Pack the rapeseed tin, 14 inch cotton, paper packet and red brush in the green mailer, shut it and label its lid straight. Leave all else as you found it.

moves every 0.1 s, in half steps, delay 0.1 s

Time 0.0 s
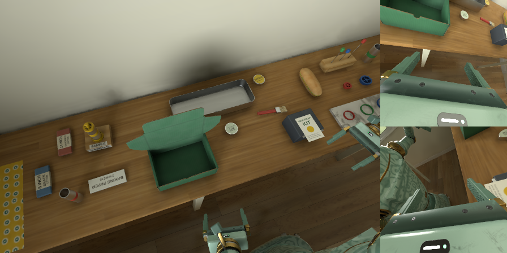C564 R639701317425550456463525590110e718729315 L529708268504569572597481513110e499714179

hold
R501498498 E510507
E534522
L501498498 E562541
E578552
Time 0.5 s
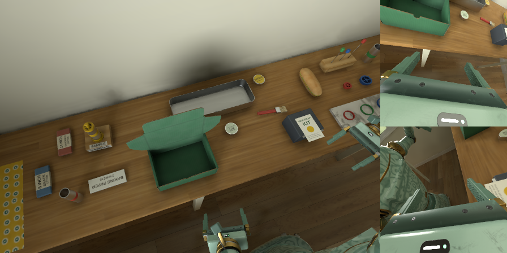C564 R639701317425550456463525590110e718729315 L529708268504569572597481513110e499714179

R500500500 E573549
E549532
hold
hold
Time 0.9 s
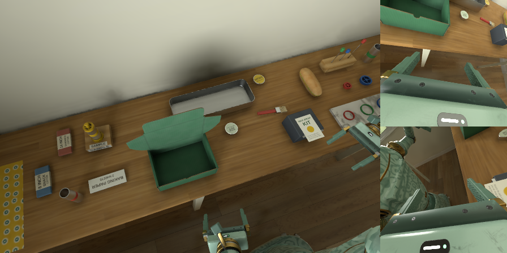C564 R639701317425550456463525590110e718729315 L529708268504569572597481513110e499714179

hold
hold
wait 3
L498496501502498499500
L494490511505496496500
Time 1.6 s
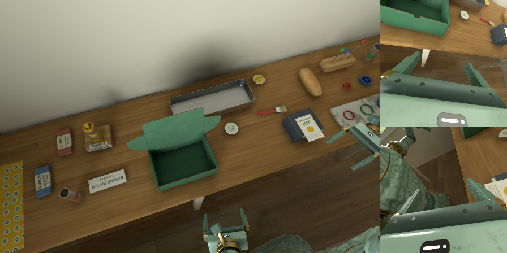C564 R639701317425550456463525590110e718729315 L529708268504569572597481513110e499714179

L486484520510492494500
L480474531515486490500
L470466539521482487500
L461454547527480485500e498496504
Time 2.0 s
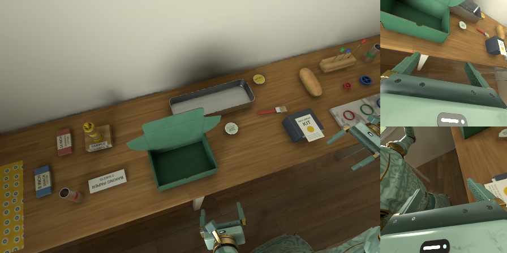C564 R639701317425550456463525590110e718729315 L524703275501562579594473520110e498713180

L451446553532478482500e498494504
L441436557538474483500e497496505
L429426559542474484500e496496511
L421418559548474488500e496494511
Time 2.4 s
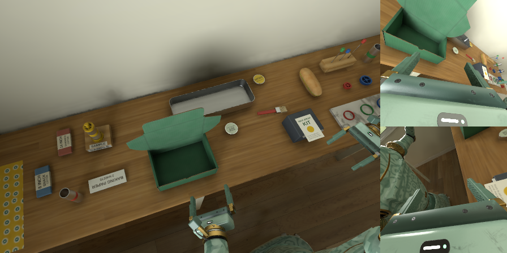C564 R639701317425550456463525590110e718729315 L514693285494543590587457526110e498712181

L414412551550476491500e497494508
L411406544554478495500e497492508
L410404534555480502500e497492508
L415406524553484509500e497492508
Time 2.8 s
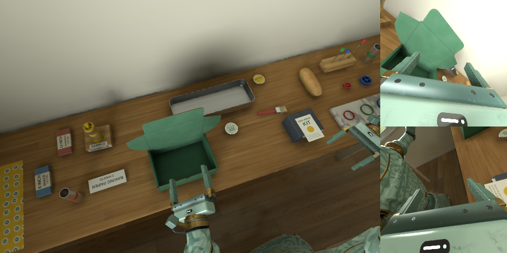C564 R639701317425550456463525590110e718729315 L493672297478505598580444521110e497709183

L424412513551490516500e498490507
L437420504545496524500e498488504
L453434501538502531500e498490504
L467452499530506535500e498490504
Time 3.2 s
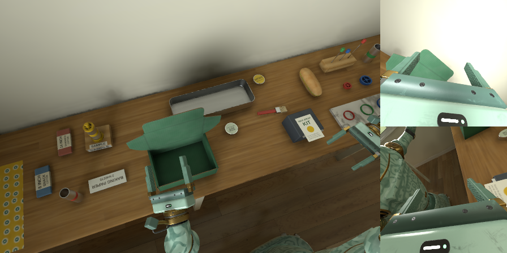C564 R639701317425550456463525590110e718729315 L481657299477474594586450508110e497707184

L479474500521510540500e498492501
L491498502510514542500e498490501
L495520504497516540500e498490504
L500538503488518537500
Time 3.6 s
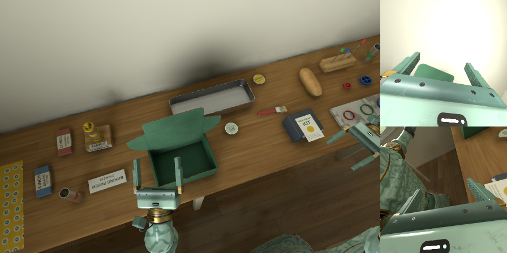C564 R639701317425550456463525590110e718729315 L477655300498460591598480493110e496704184

L500560503479518534500
L496574501473518529500
L490586498469516525500
L486588491465514520500
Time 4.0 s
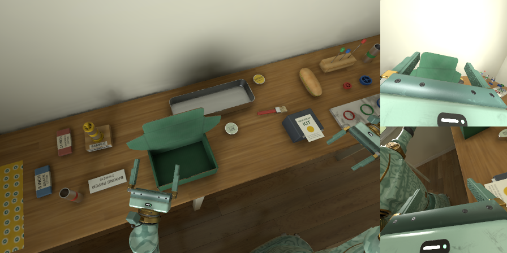C564 R639701317425550456463525590110e718729315 L476670300517479596598499482110e496702184

L484586485464512516500
L481580482465508512500
L483572480468506506500
L484560482473504505500
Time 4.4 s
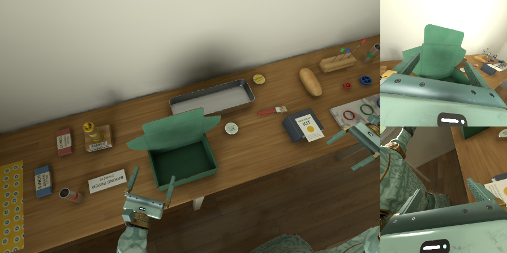C564 R639701317425550456463525590110e718729315 L472686297524503597597502476110e496702184

L487546485479504503500e502492496
L491532487486502502500
L495516491491500502500
L499506496496500501500
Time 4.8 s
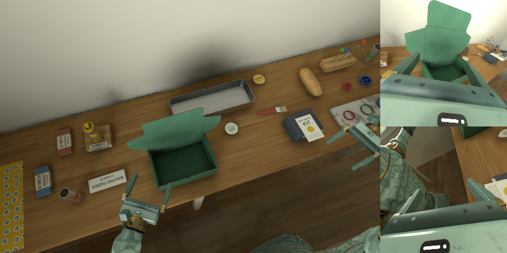C564 R639701317425550456463525590110e718729315 L470695293526516595596500474110e496701183

hold
hold
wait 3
L503498500
hold
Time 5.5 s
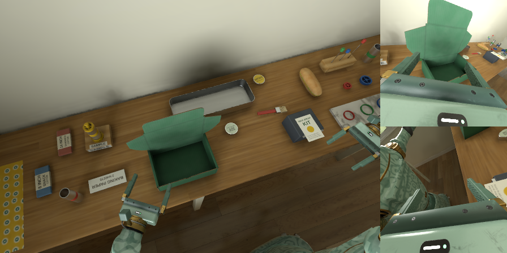C564 R639701317425550456463525590110e718729315 L470695293526517595596500474110e496701183

L502498499
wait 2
R506494498502510499500
R512490495504522499500
R519484494507534496500
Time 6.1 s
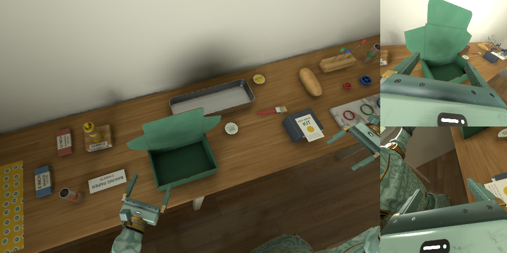C564 R639700317424550458466525591110e719729314 L470696293526517595596500474110e496701183

R521482497509544495500
R521480503510550494500
R519478513510552494500e529480488
R517478522509552492500e523470496
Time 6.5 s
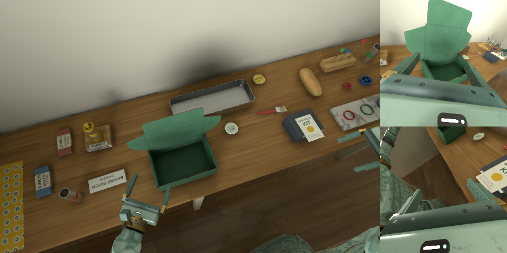C564 R644697317417556490501518598110e728726310 L470695293526517595596500474110e496701183

R515478529506552492500
R513478536505552490500
R511478540505552488500
R510480542505552488500
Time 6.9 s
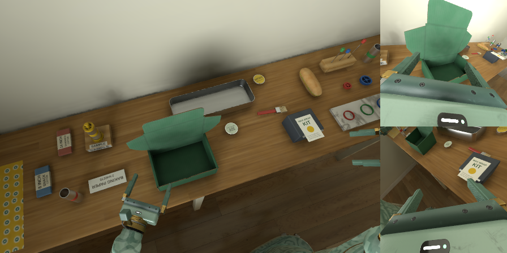C564 R646693323423560521535513593110e731719310 L470695293526517595596500474110e496701183

R508480546504552489500
R508478554504552489500
R504478563502552487500
R498480568499550487500
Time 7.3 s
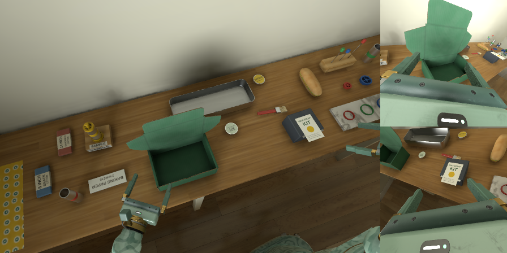C564 R648689333442565549568506573110e730705313 L470695293526517595596500474110e496701183

R497482569499546490500
R498486555499534493500e468452515
R499490538499524493500e481456506
R497494518
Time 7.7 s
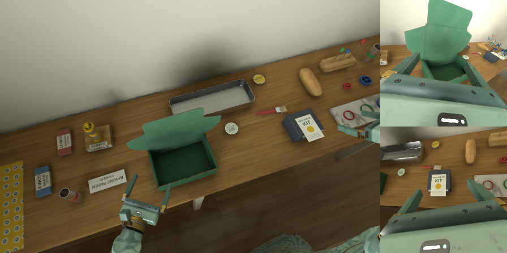C564 R648685348467569564589501545110e722690318 L470695293526517595596500474110e496701183

R498496504502504499500
hold
hold
R500500500
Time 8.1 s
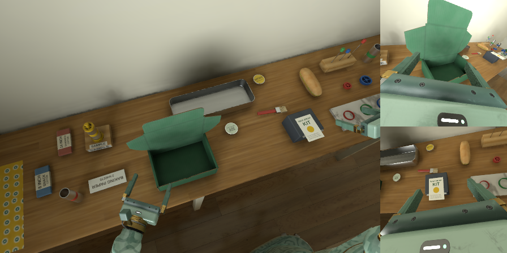C564 R648684350470569566591500541110e721689318 L470695293526517595596500474110e496701183

R500500500
B501501500
B502504499
B505508498
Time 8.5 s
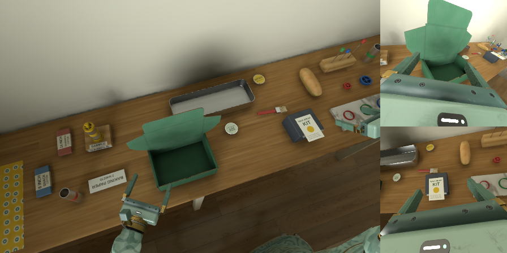C564 R648684350470569566591500541110e721690319 L470695293526517595596500474110e496701183

B507513498
B510517497
B512521496
B515525496
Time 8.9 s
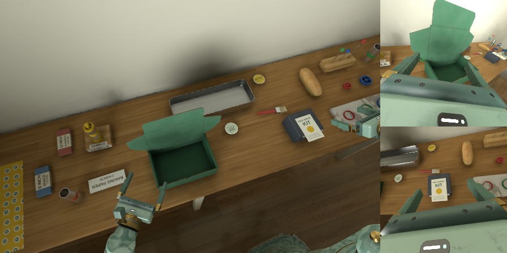C564 R642684350471569566591500541110e714690319 L464695295527517595596500473110e488701185

B517528495
B518531494
B520534494
B521537494
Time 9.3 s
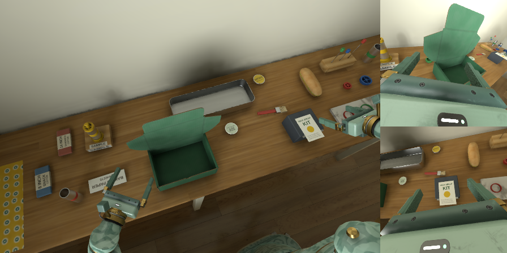C564 R630684352472569566592500539110e701690319 L451695300528518594596500471110e472701189

B523540493
B524541492
B525541492
B525542492
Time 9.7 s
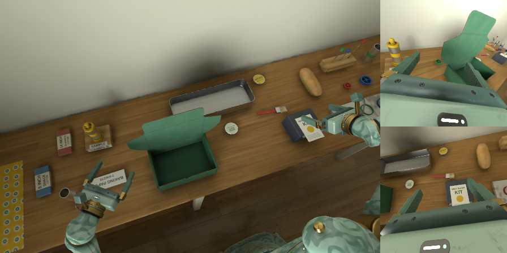C564 R614684354473569567593500537110e684690320 L433695306530517594595500469110e453701195

B525543493
B525543493
B524542493
B524541492
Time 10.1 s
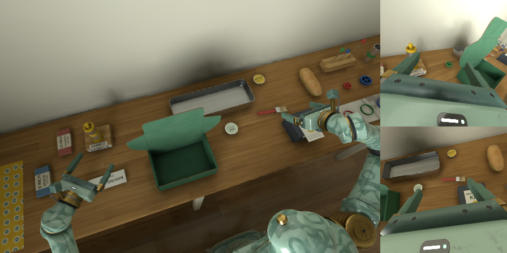C564 R598684356475569567593500536110e670690321 L417695311532517593595500468110e437701200

B523539492
B522537493
B520535494
B518532495
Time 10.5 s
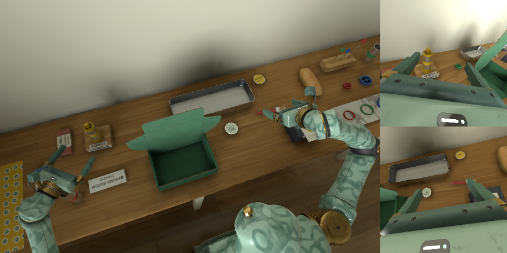C564 R581684360476569568594500533110e650690322 L399695319534517592594500465110e413701208

B516528495
B515525495
B513521496
B510517497
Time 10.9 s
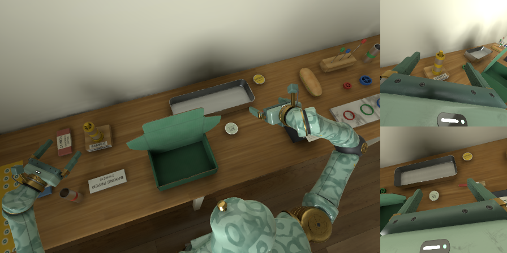C564 R571684361477569568595500532110e641690323 L388695323536517592593500464110e403701211

B507513498
B505509498
hold
hold
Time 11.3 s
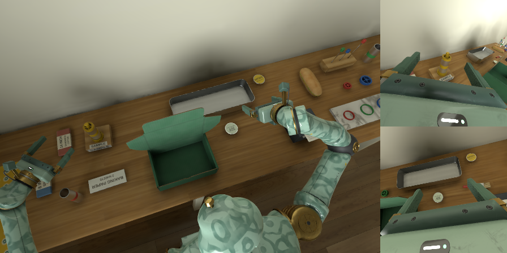C564 R565684363478569568595500531110e635690324 L382695326536517592593500463110e397701213

hold
hold
hold
hold
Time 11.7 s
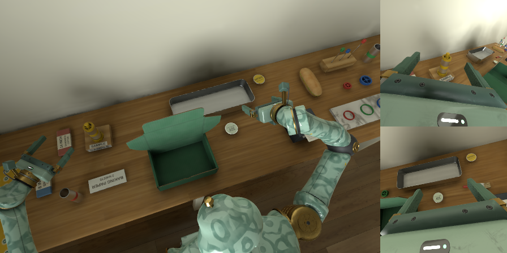C564 R565684363478569568595500531110e635690324 L382695326536517592593500463110e397701214

hold
hold
hold
Le498490496
hold
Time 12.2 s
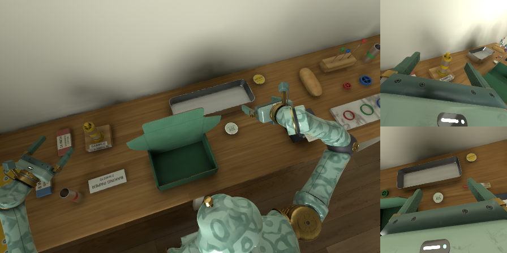C564 R565684363478569568595500531110e635690324 L382696326536518592593500463110e397700213

Le500486497
hold
Le499492499
Re500502503 Le500486497
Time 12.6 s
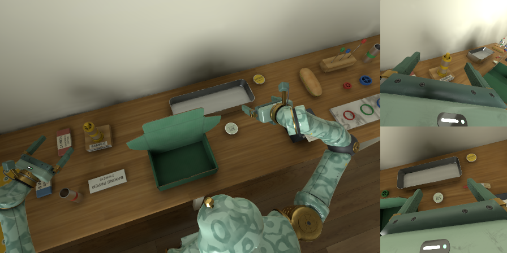C564 R565684363478569569595500531110e635689323 L382695326536517592593500463110e397698213

hold
Re501500501 Le500486497
hold
Re501500501 Le501486499
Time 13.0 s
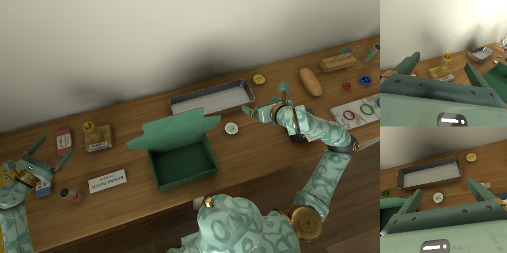C564 R565684363478569568595500531110e635689323 L382695326536517592593500463110e397695213

hold
Re501500501 Le501482499
L500502500
Re501500501 Le503478500
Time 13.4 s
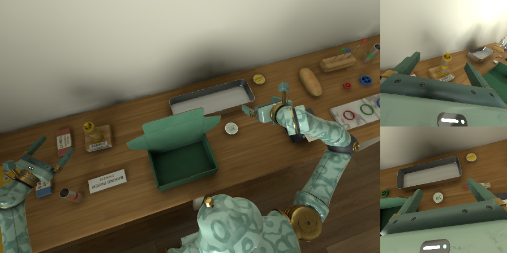C564 R565684363478569568595500531110e635689323 L382695326536517592593500463110e397693212

hold
Le503486500
hold
L501498499
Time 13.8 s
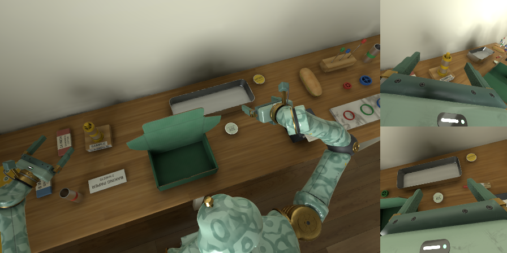C564 R565684363478569568595500531110e635689323 L382695326536517592593500463110e397690212

hold
hold
hold
Re509484490
Re519470479
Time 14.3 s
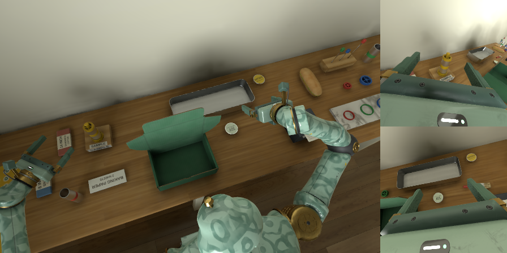C564 R565684363478569568595500531110e635689323 L382695326536517592593500463110e398689212

Re522466476
Re519464474 Le500504500
Re517464472
Re517464472 Le503494500
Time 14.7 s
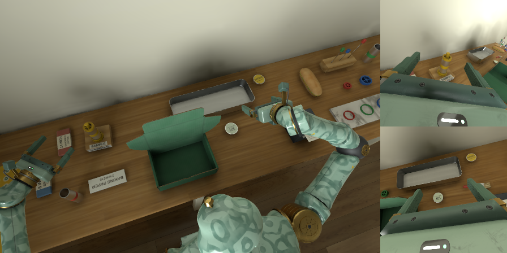C564 R565684363478569569595499531110e640681317 L382696326536518592593500463110e397690212

Re513466474
Re510466474
Re510464471
Re507468474
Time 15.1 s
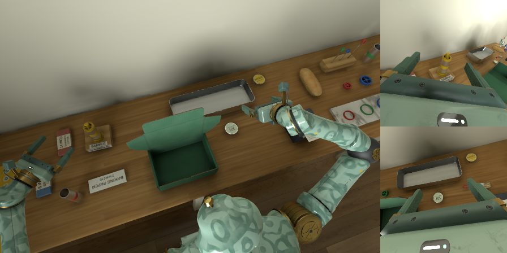C564 R565684363478569569595500531110e642675313 L382695326536517592593500463110e398689212

hold
hold
hold
hold
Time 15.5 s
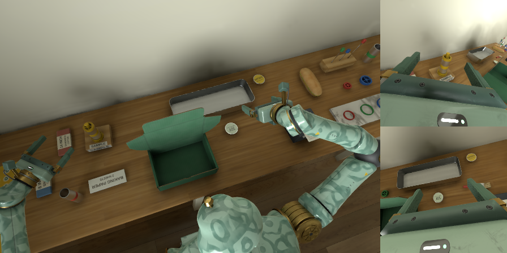C564 R565684363478569569595500531110e643671310 L382695326536517592593500463110e398689212

hold
R511512521500500500497 L506508470492494503488
R522526547500500500493e509532508 L509520443482486505472
R531538567 L508526429475478507500
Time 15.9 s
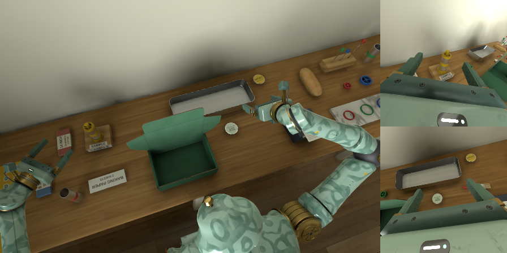C564 R567687368478570568595500531103e644674311 L383698320532524592595500467082e398697206

R534544578500498500495 L502532426469472507500e515576446
R539550587 L489538447464468507500e511532464
R542554593501500501495 L475542474459464506500e501488490
R545556599 L466540507456462503500e490458520
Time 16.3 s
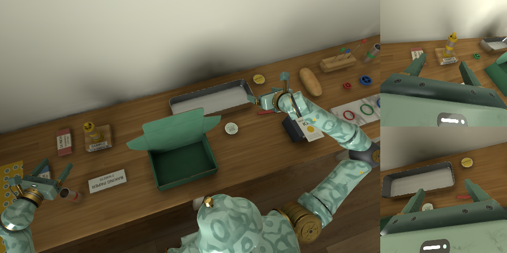C564 R574696383477570568595500532093e645680312 L382704310512544589599499487082e400707198

R545556601501500499495 L460536531456464501500
R544556600 L453534560459466498500
R543556599501498501495 L444536585460466496500
R543558599 L444536603464470494500
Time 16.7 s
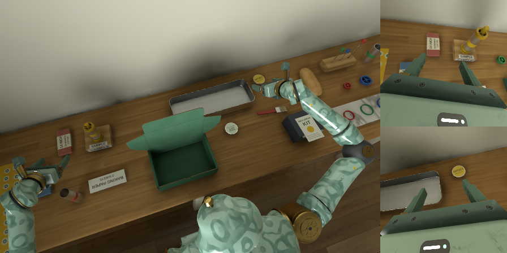C564 R583708404477570568595500533083e644685315 L373712318491568572599499513082e398695208

R541560597 L447534611470474494500
R530564582501500499500 L453546601479480497500
R514570562 L465562582486486498500
R502566540 L476568556493492499500
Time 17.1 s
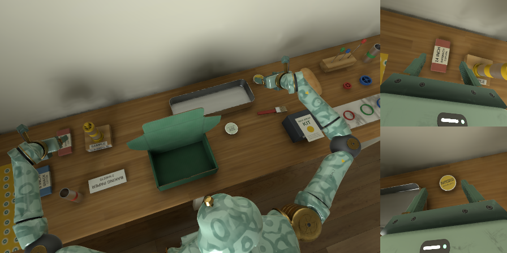C564 R591722423476570567594500533083e638690322 L362721339483582555595500530082e400682240

R494556524 L486564536
R495536512 L492542517
R497514503 L497516506
hold
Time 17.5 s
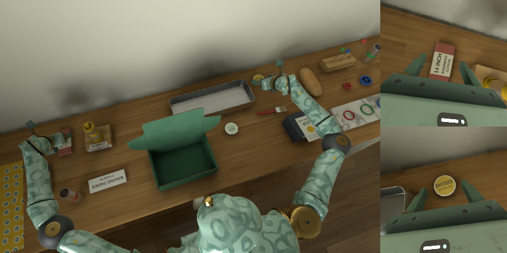C564 R590732428476570568594500533083e633695325 L359732346482583553595500532082e403686253

hold
hold
hold
hold
R500496497e500492500
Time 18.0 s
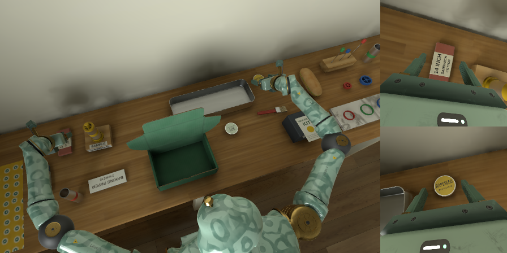C564 R590732428476570568594500533083e633695326 L359732346482583553595500532082e403686253

hold
hold
hold
R498510511500500500497 L495518514500502500497
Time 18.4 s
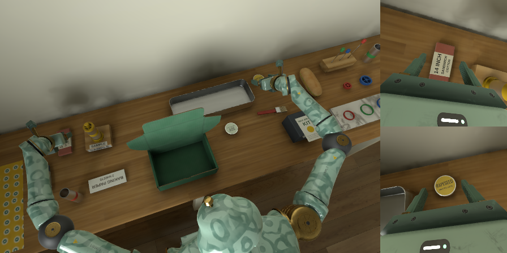C564 R590732428476570568594500533083e633694325 L359732346482583553595500532082e403686253

R495522523 L491538527500502500496
R494530522500500500497 L493546523500502500497
R498524509 L496534510
R501510499501500501497 L500514500501500501497
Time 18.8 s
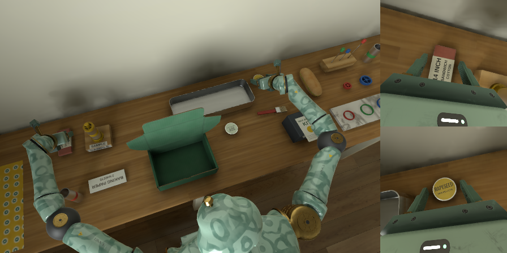C564 R589737432476570567594500533077e630697328 L358740350483583553595500530076e406691259

hold
R501502499500500500497 L499500499500500500497
L499500499
R500498497500500500497 L501498499500500500497
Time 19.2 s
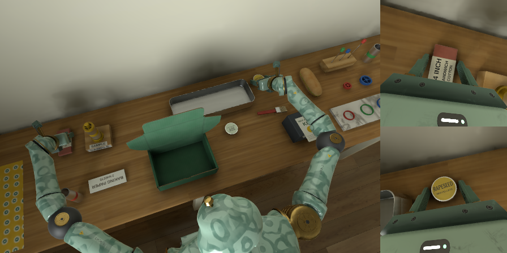C564 R589738432476569568594500533071e630697328 L358741350483583553595500530070e406692260

L501498499
R501498499500500500497 L500498497500500500497
hold
R500498500500500500497 L500498500500500500497
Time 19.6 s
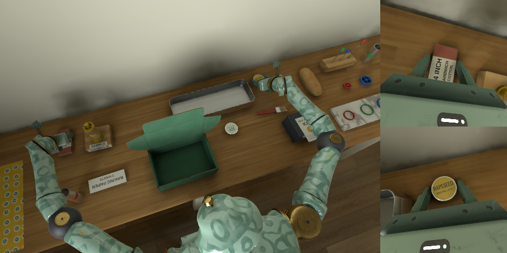C564 R589738432476570568594500533065e630697328 L358741350483583553595500530064e406692260

hold
R500498500500500500497 L501498499500500500497
hold
R500498497500500500497 L500498497500500500497
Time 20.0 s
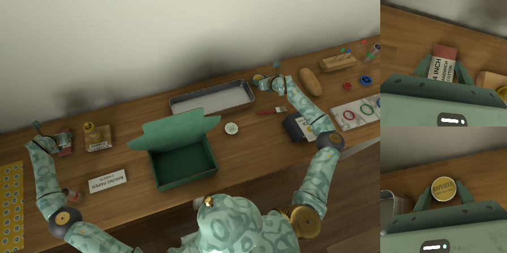C564 R589738432476570568594500533059e630697328 L358741350483583553595500530058e406692260

L500498500
hold
hold
hold
